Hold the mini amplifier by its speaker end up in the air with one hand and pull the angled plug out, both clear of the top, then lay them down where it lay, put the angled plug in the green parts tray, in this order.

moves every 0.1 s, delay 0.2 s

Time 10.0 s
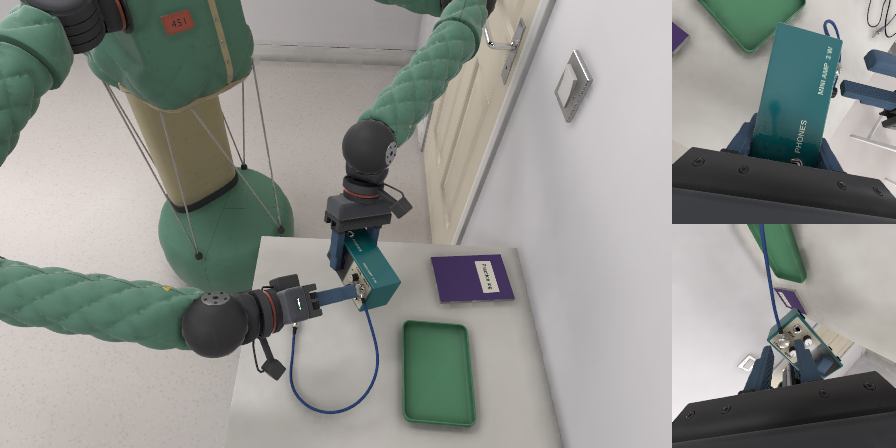C553 R506666340584534541452582531030e337645351 L508679361488587453415466459060e573623499

L501497502
R502499502
R504499503
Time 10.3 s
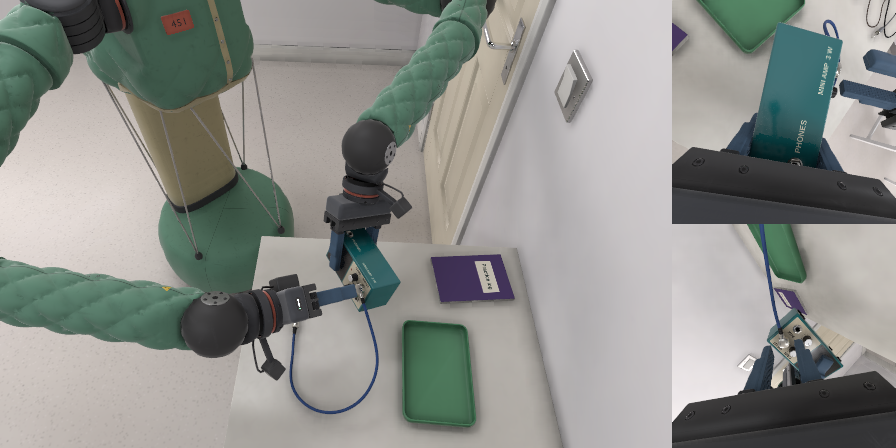C553 R506666340584534541452582531030e337645351 L508679361488587453415466459060e573623499

R506501504500500499500
R508502505
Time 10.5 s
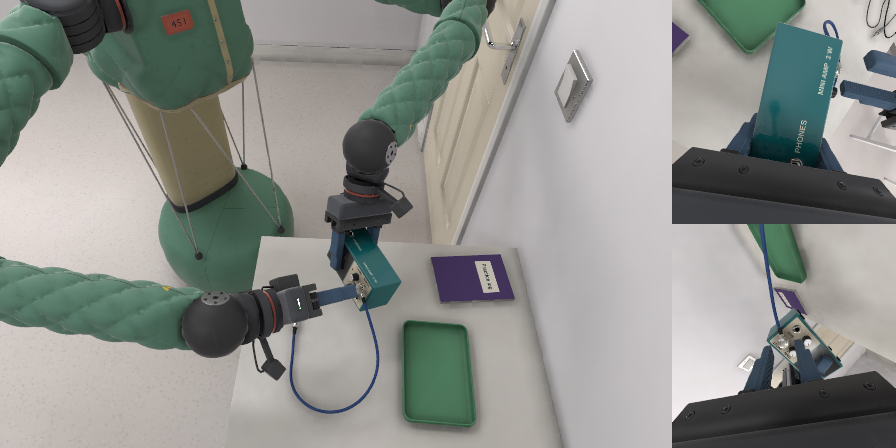C553 R506666340584534541452582531030e337645351 L508679361488587452415466459060e573623500

R510502506
R510501506
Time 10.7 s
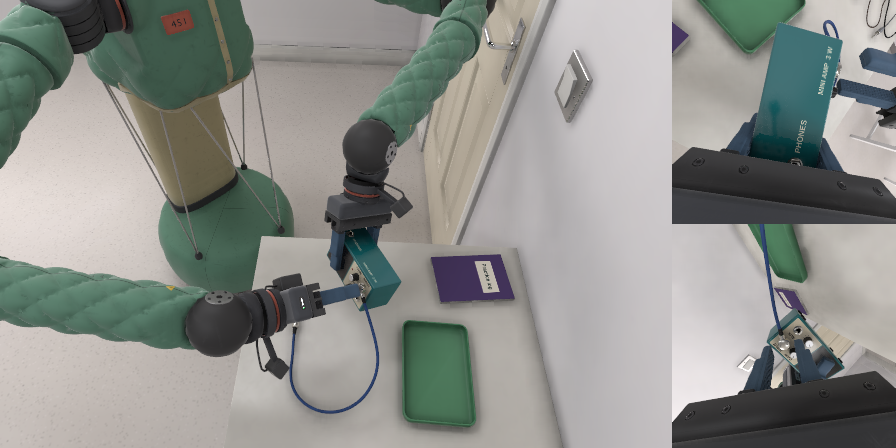C553 R508667340585534541452582531030e338646350 L508679361488587452415466459060e573623500

R508501506
R505500505
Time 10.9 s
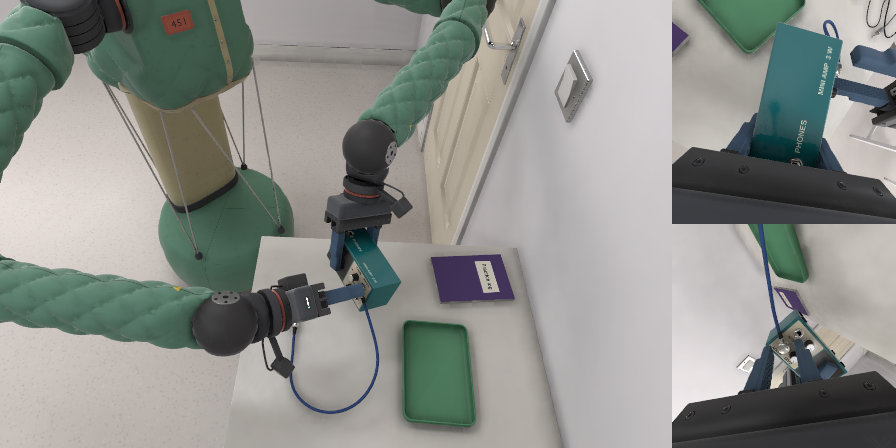C553 R510668341585534541452582531030e340647350 L508679361488587453415466459060e573623500

hold
hold
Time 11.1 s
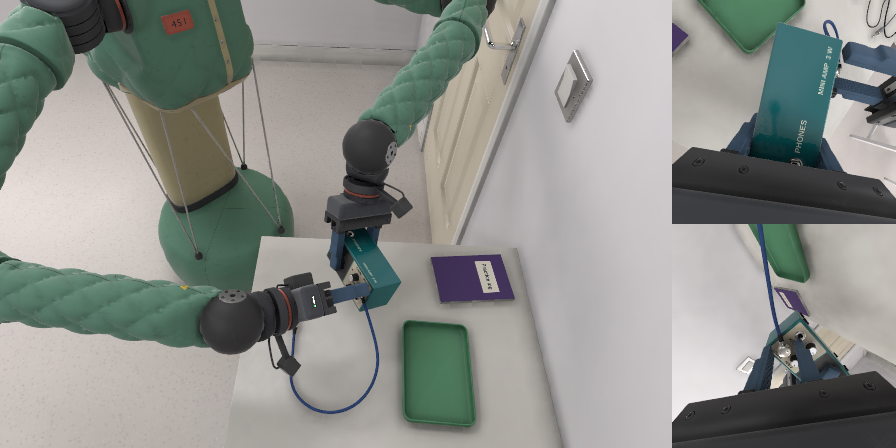C553 R512668342585534541452582531030e342647350 L508679361488587453415466459060e573623499

R500498501499500500470
hold
hold
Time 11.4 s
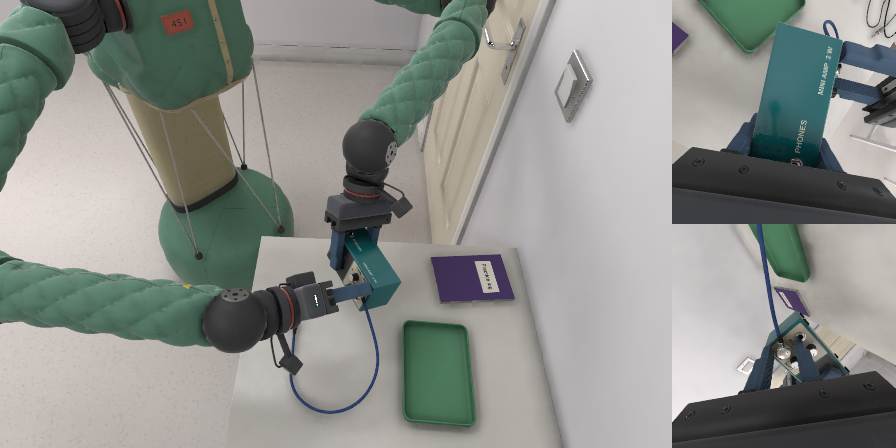C553 R512668342585534541452582531030e342647350 L508679361488587453415466459060e573623500

hold
hold
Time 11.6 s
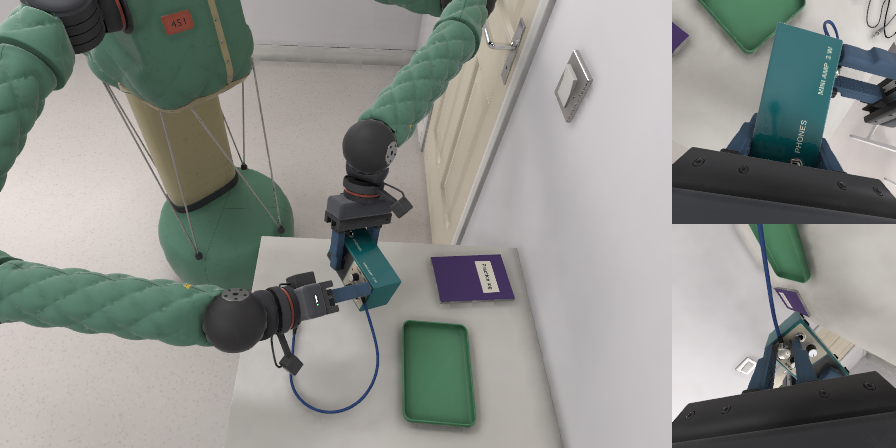C553 R512668342585534541452582530017e342647350 L508679361488587453415466459060e573623500

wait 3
R498498501
R497497501500501500500
R495496500499502499500
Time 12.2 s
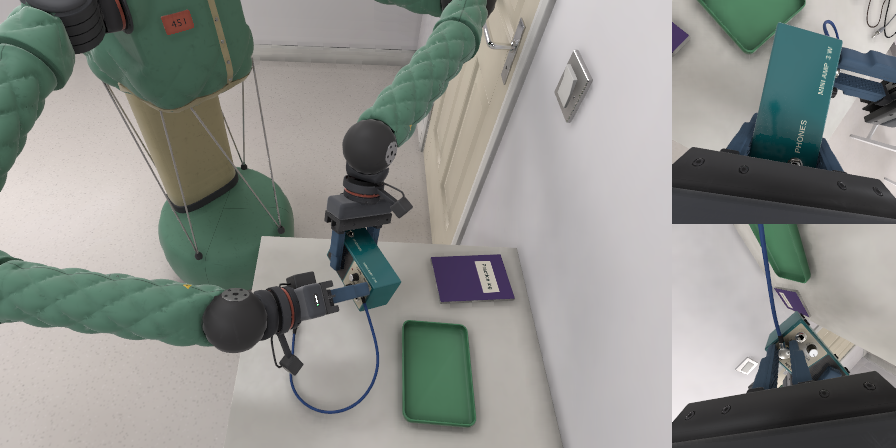C553 R512668342585534541452582530017e342647350 L508679361488587453415466459060e573623500

R494496499499503499500
R493496498
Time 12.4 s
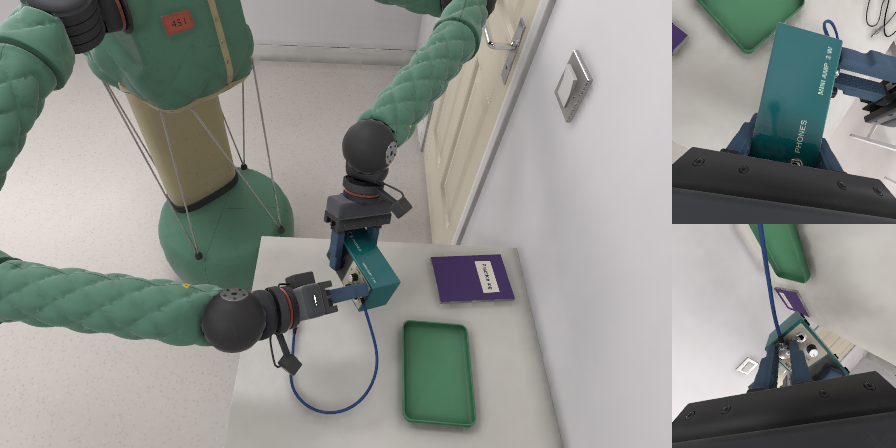C553 R512668342585534540453582531017e341647350 L508679361488587453415466460060e573623499

R493495497499502499500
R493495497
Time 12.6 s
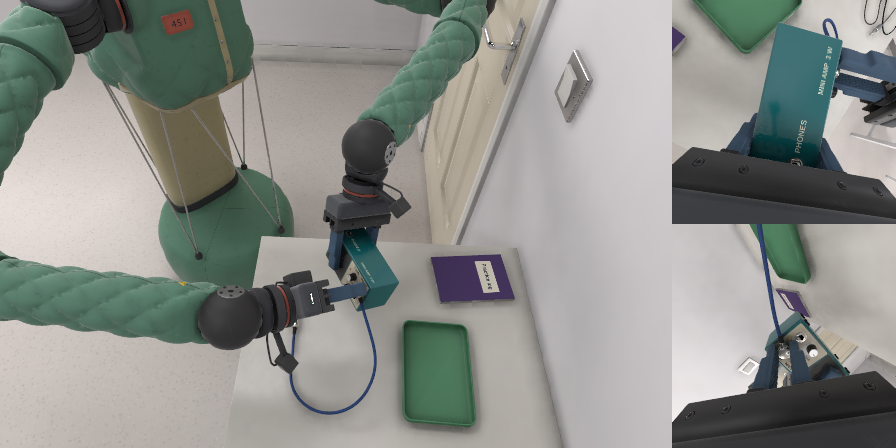C553 R511668342586533538454583531017e340647350 L508679361487587452414467461060e573623499

R493495497 L504499503
R492495497
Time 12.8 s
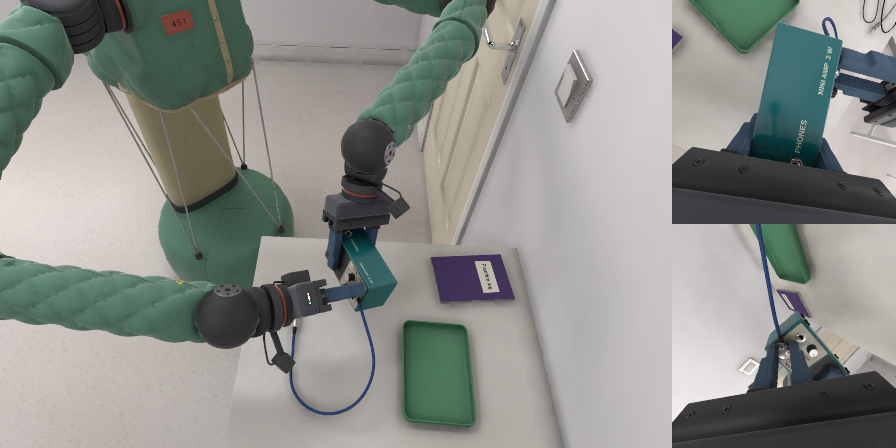C553 R510668342587533537455583532017e339646351 L507679361487587452414467462060e573623499

R492495496
R492494496
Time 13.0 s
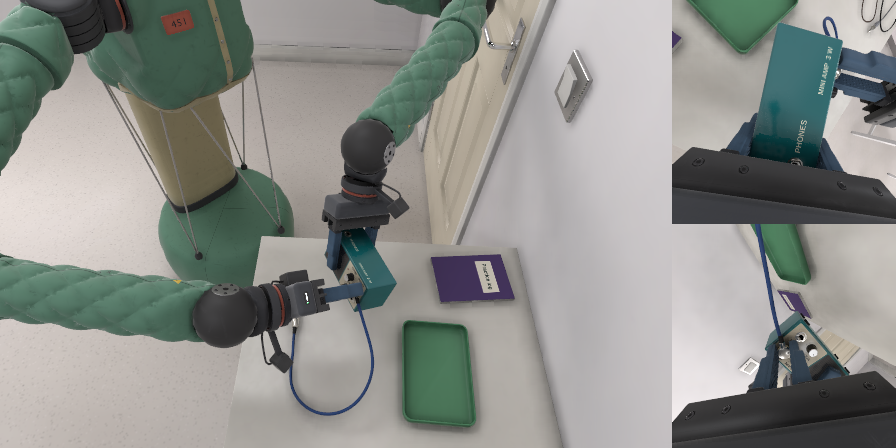C553 R510668342587533537455584531017e338646351 L507679361487587452413467463060e573623499

R492494496
R492495496
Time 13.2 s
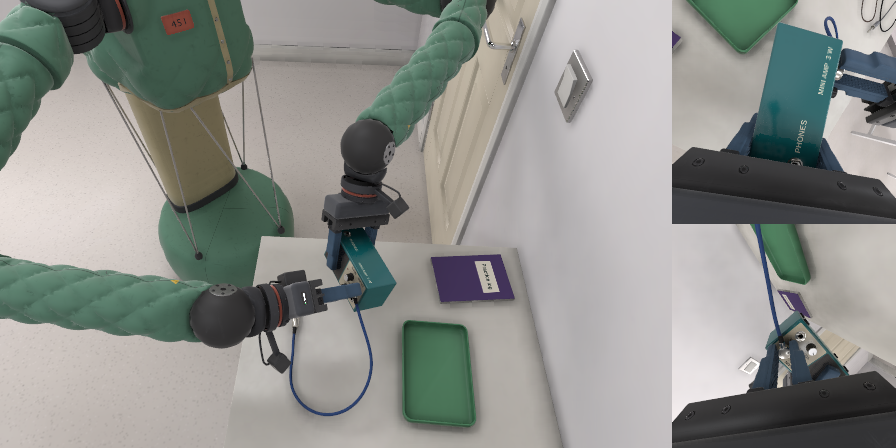C553 R509667341587533537455584531017e337646351 L507679361487587452413466463060e573623499

R492495496
R492495496
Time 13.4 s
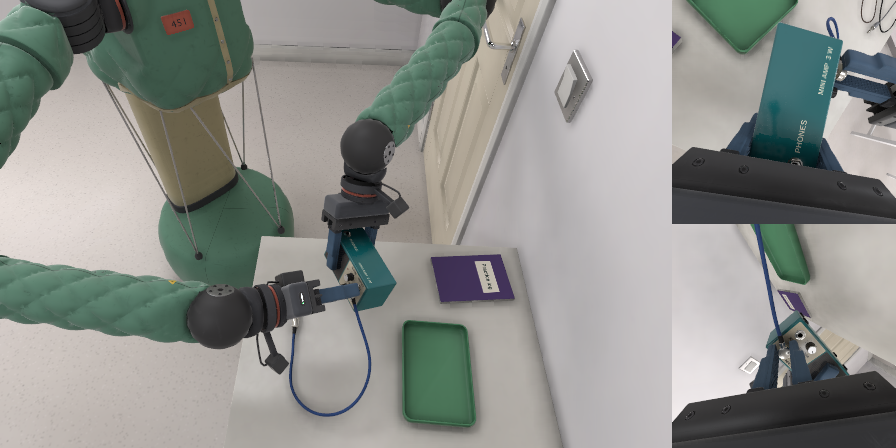C553 R508667341587533537455584531017e337646351 L507678361487587452414466463060e573623499

R493495497500500500500
R492495497501498501500
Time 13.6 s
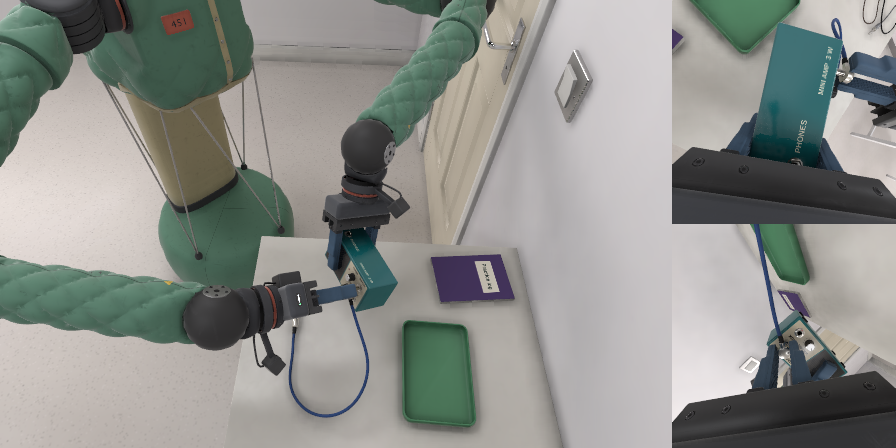C553 R507666340587533537455584531017e336646351 L508679361488587452414466461060e573623499

R490494496501497501500
R492494496500497501500
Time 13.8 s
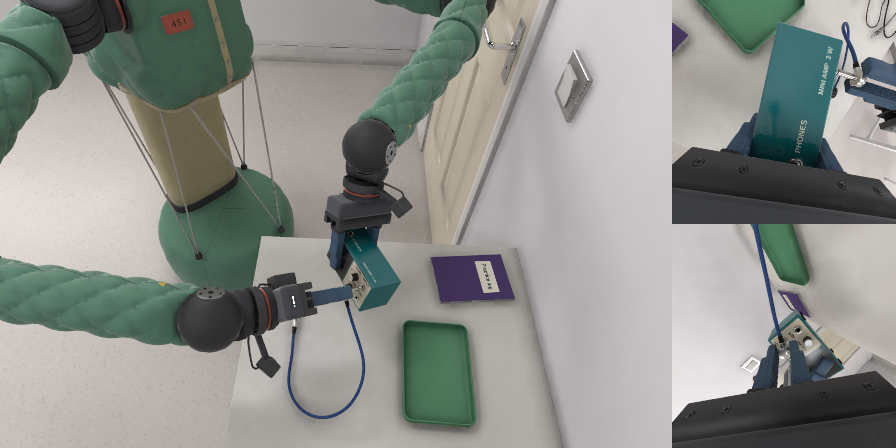C553 R505666339587533537455584532016e334646351 L508679361488587452415466459060e573623500

R494495498500498501500
R497497500
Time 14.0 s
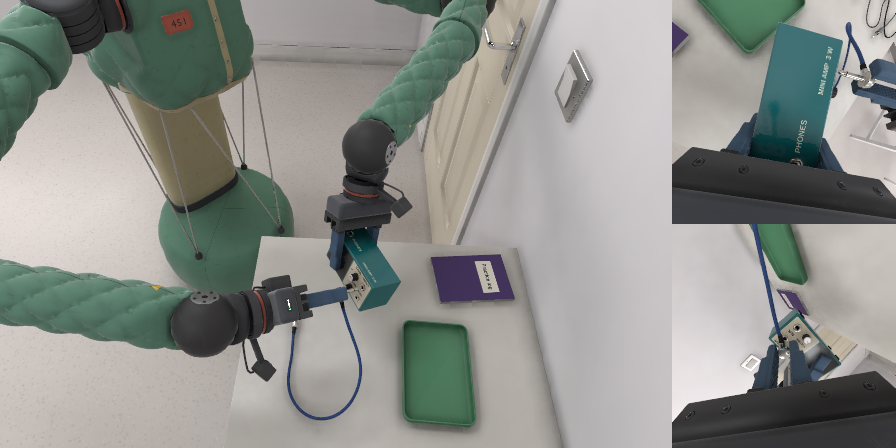C553 R503665338586533539454583531016e333646351 L508679361488587452415466459060e573623500

R499498501
hold
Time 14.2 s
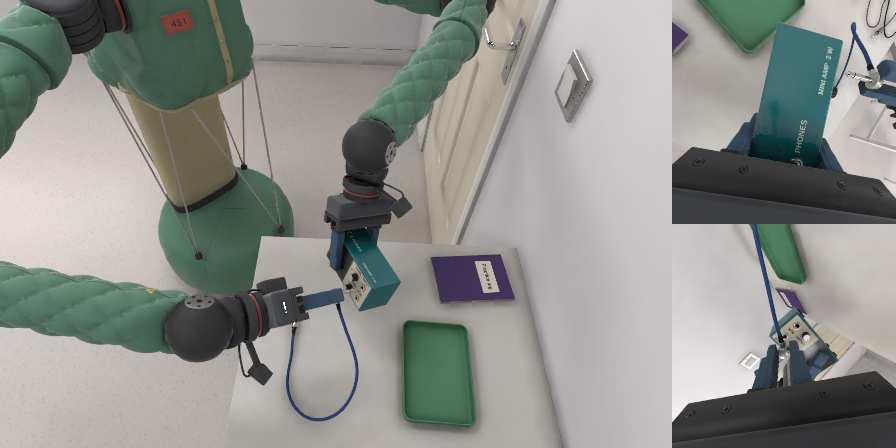C553 R501664337585534540452582531016e333645351 L508679361488587452415466459060e573623500

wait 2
R500501502498498501500 L501500502500500498500
R500506502496497503500 L503504503502500495500
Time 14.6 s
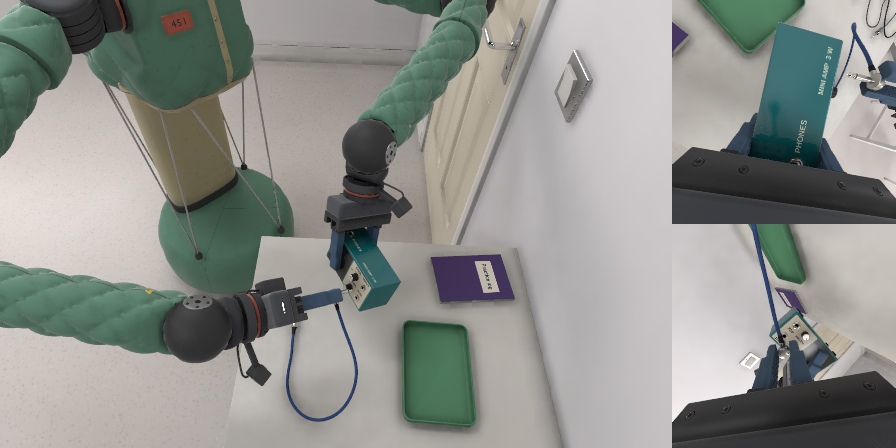C553 R501664337585534540452582531016e333645352 L508679361488587452415466459060e573623500

R500513502492496505500 L506510505504500491500
R499518502489494507500e516494496 L508515506506500487500
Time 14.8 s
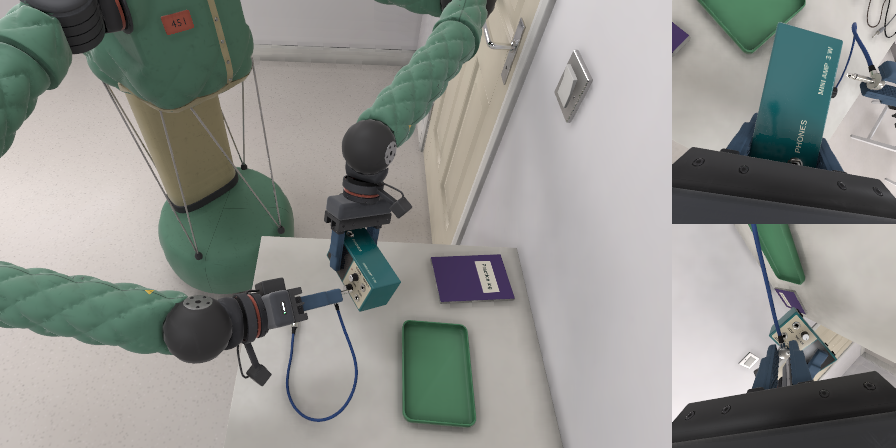C553 R501665337584535541451582529016e333645351 L508679361489587453415467459060e573623499

R499521502487492509500e520491495 L509521506507500485500e489493479
R500523502487492510500e522492495 L509525506507499486500e489496478
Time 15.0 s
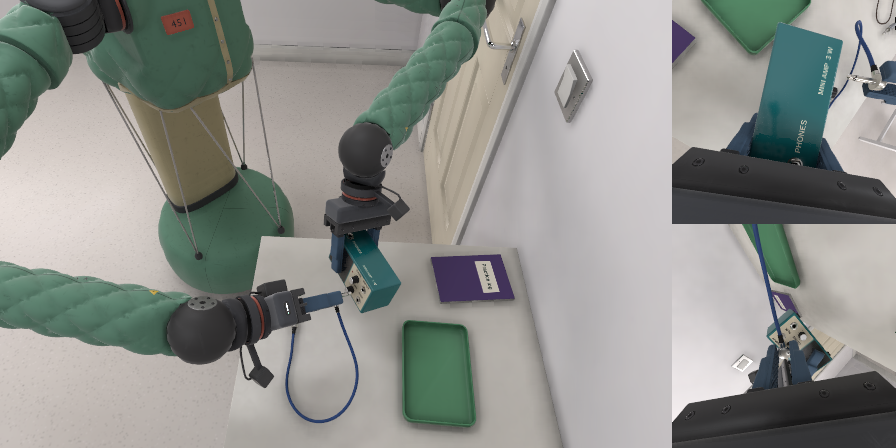C553 R501668337582540542448582523016e334645351 L510682362495589455413474458060e572622498

R500524503486492510500 L508527506505499488500e489501481
R499524502486492510500 L505524504503500492500
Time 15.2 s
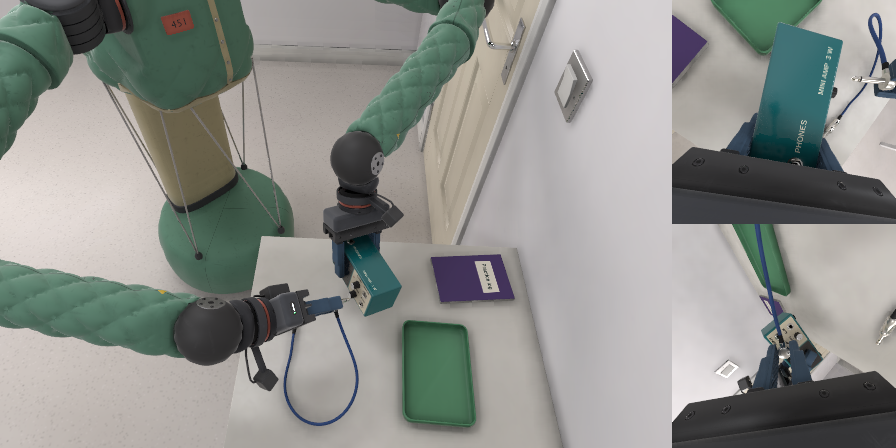C553 R501673337576549542442580513016e337642350 L511687363505592460411486457060e570619494

R499523502486492510500 L503516503502500496500
R499525502486492510500 L500511503
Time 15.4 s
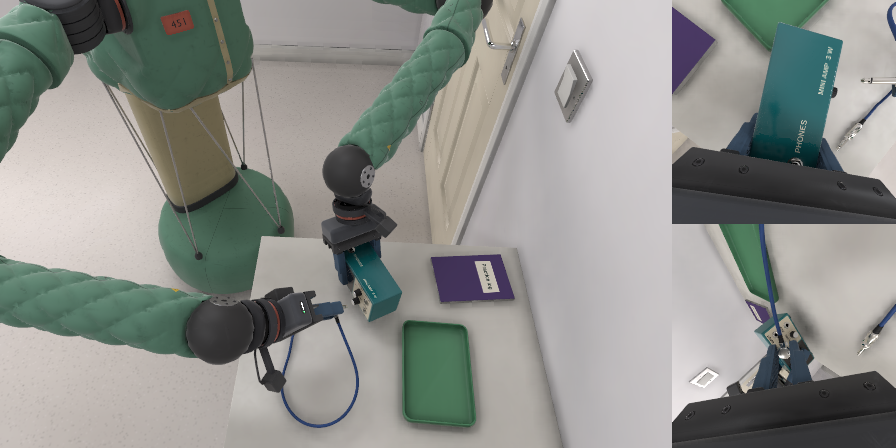C553 R501679338570559541435576501016e340640349 L513694364513593464410496456060e568619491

R499525501488494508500 L499505502
R499523501491495506500 L499503501500500500524
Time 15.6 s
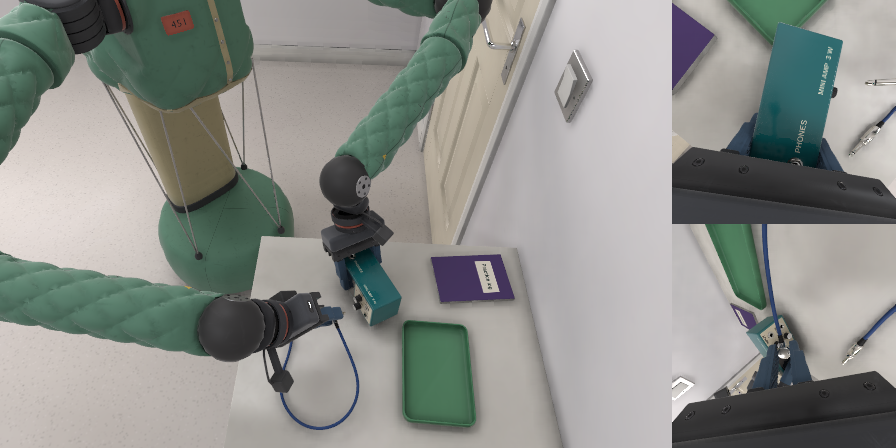C553 R501684338562568539430571489016e344638348 L514698364516593466410500456060e568620490

R499519501494497504500
R499512501497498502500
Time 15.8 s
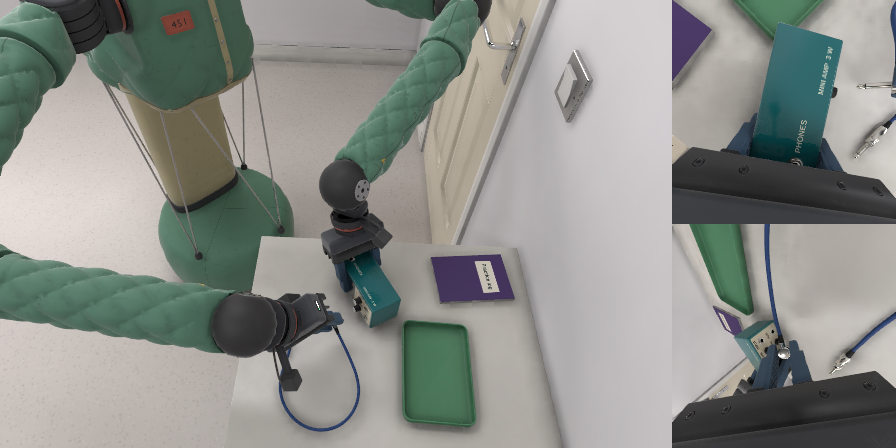C553 R500690338556575535426565479016e346637348 L514700364517593466410500456060e567621490

R500507501498499501500
R500503501499500500534
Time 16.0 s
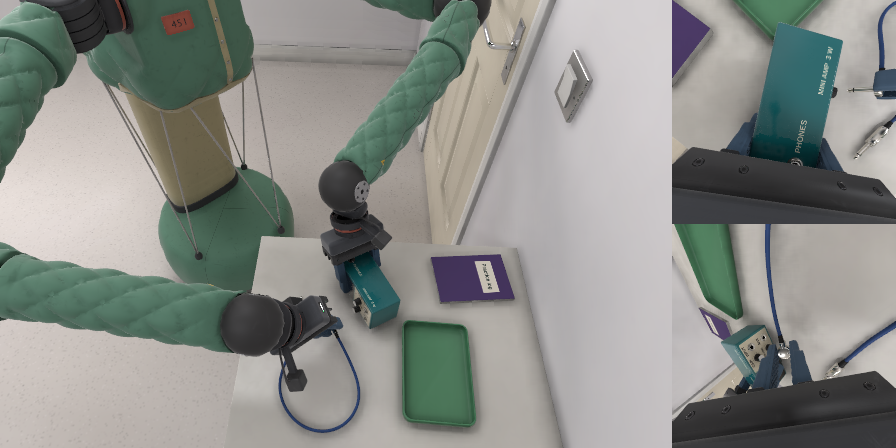C553 R500695338552578533425561474016e348638348 L514701364517593467410500456064e567621489

hold
hold
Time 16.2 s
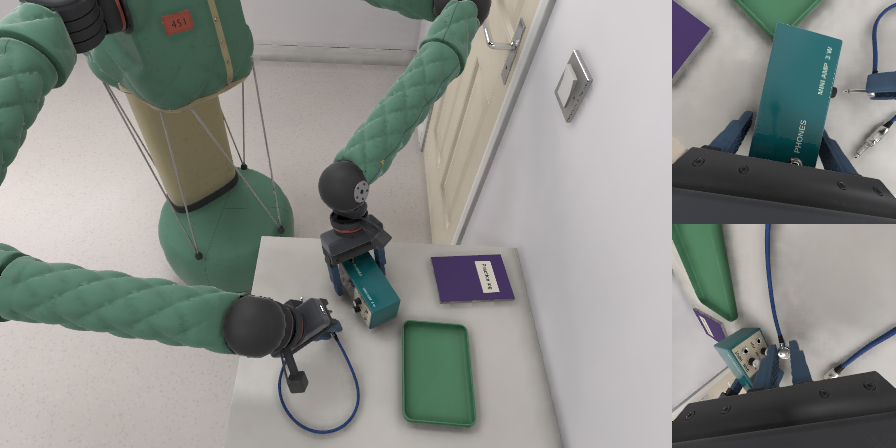C553 R500697338551579533425560473016e349638348 L514701364517593467410500456084e567621489

L500499501
hold
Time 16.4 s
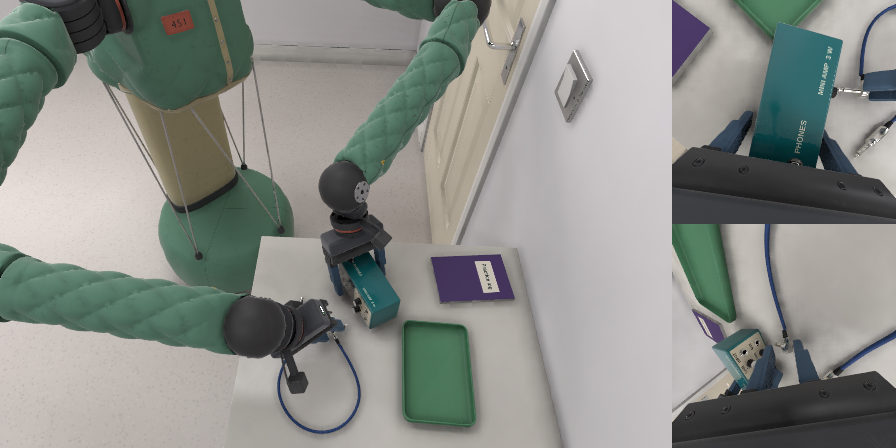C553 R500698337552579533425560473037e349638348 L514701364517593467410500456084e567621489

hold
hold
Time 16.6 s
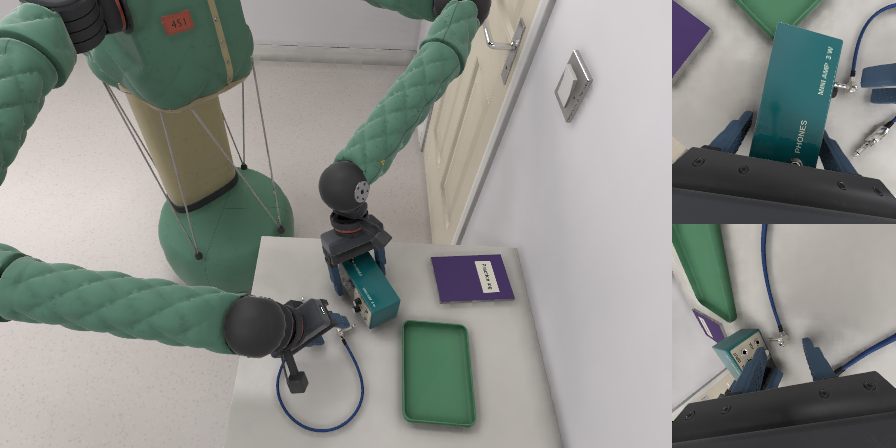C553 R500698338552579532425560473050e349638348 L514701364517593467410500456084e567621489

R500498502
R501498502499500502500e512498499 L499496503
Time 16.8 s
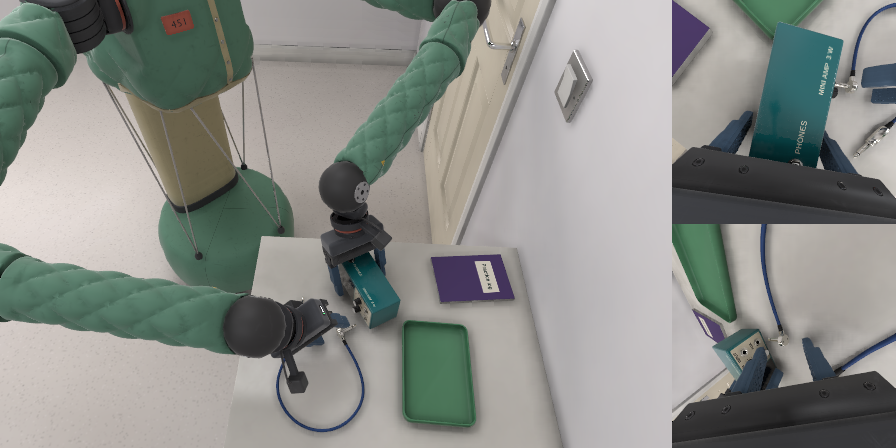C553 R500698337552579532425560473050e349638348 L514701364517593467410500456084e567621489

R502498501497499504500 L499492504
R503498500494498507500 L498484507
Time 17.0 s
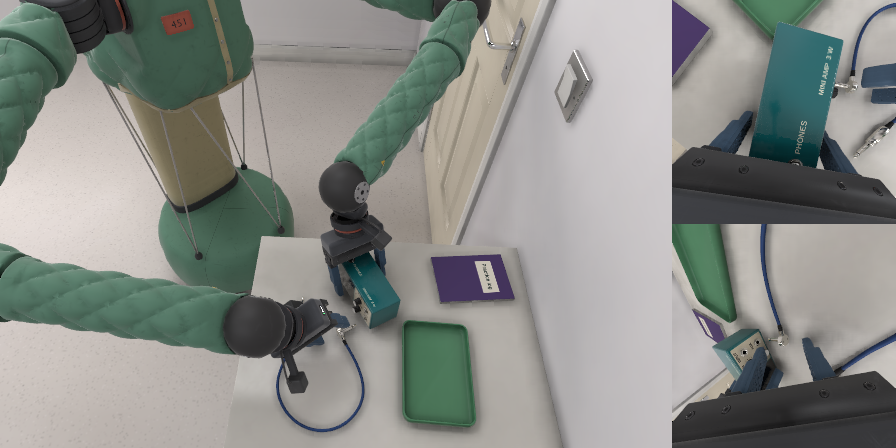C553 R500698338552579532425560473050e349638348 L514701364517593467410500456084e567621489

R504500498491497512500 L495475511
R506499497489496514476 L493468514e501486503
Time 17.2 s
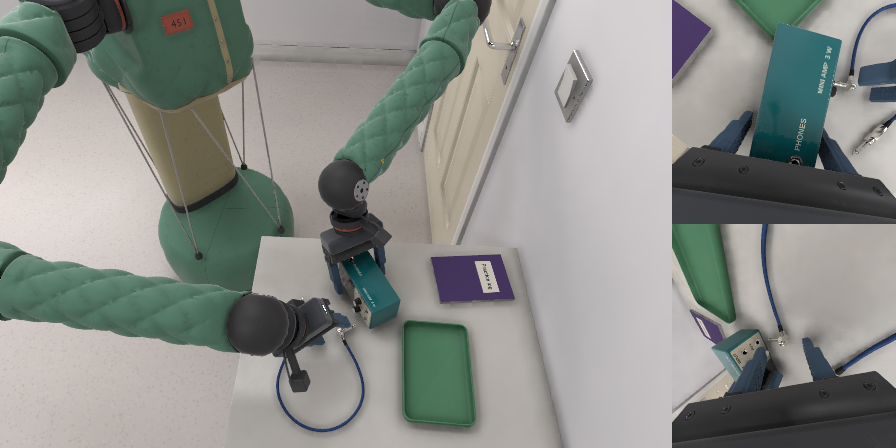C553 R501697337549581531423558472050e350636348 L514700364517593467410500456084e568620490

R506498498489496515500 L493464515e502484505
R505498498489497515500 L493464515e503485507
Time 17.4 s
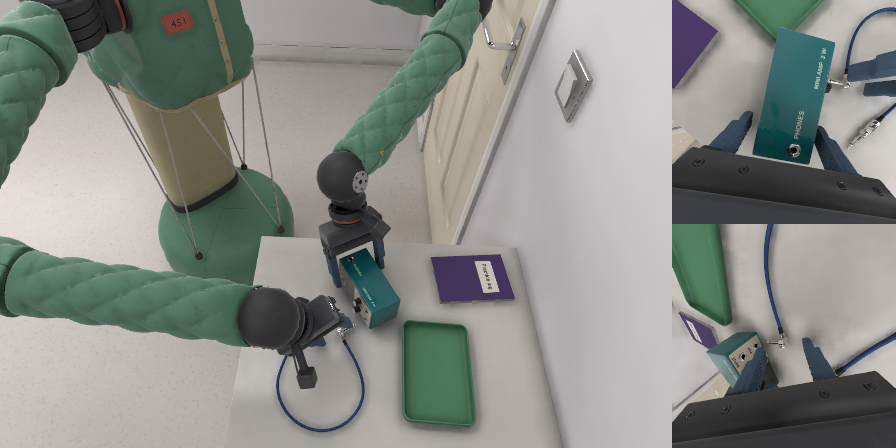C553 R501698337542587527420549467050e355633347 L513695367517593467410500456084e568618491

R505498497488497515500 L493466514e501487504
R505500497489496515500 L493472512500500500500e501490504
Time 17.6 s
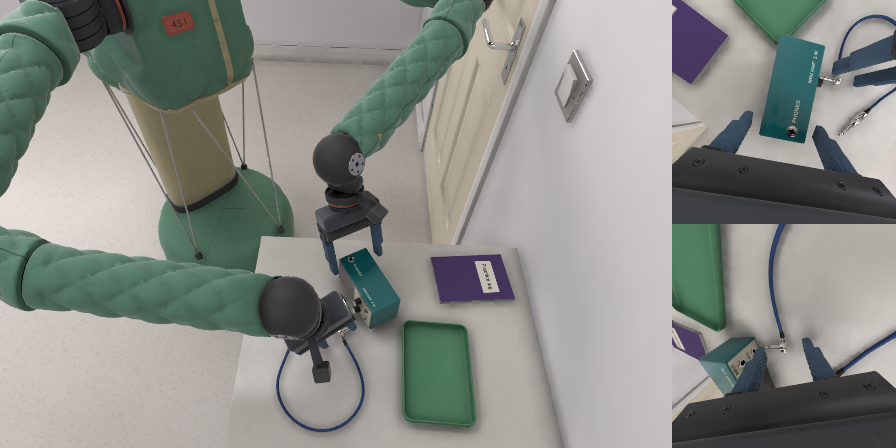C553 R503698336531593521416537460047e362629347 L511687370517593466410500456084e569614493

R505499497489496515500 L496477509e500492502
R504502498491497512500 L498484507
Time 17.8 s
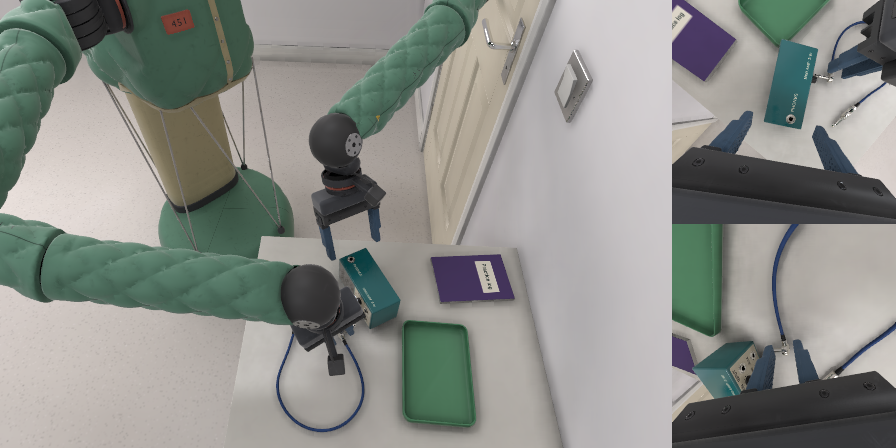C553 R504698335520597514413524456026e369625347 L510680373517593466410500456084e570609495

R503506499493498508500 L499492504
R500510500496499505500 L499496502
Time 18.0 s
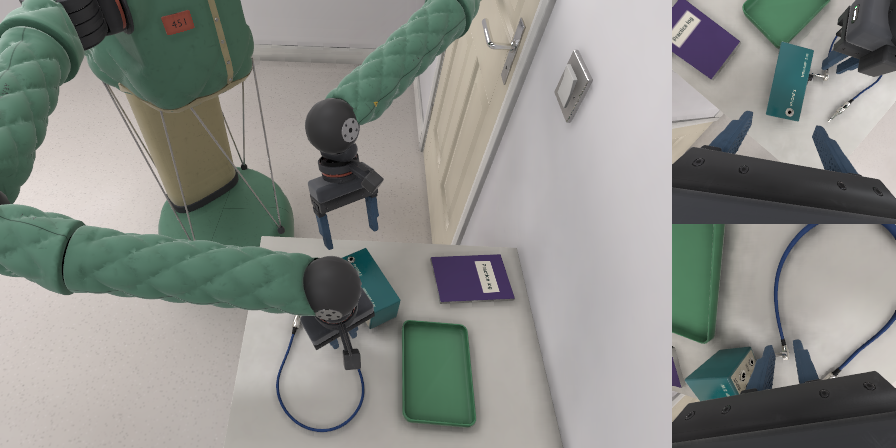C553 R505699334508599507413510452026e376621347 L509675374517593466410500456084e570606497

R501508501
R500506501
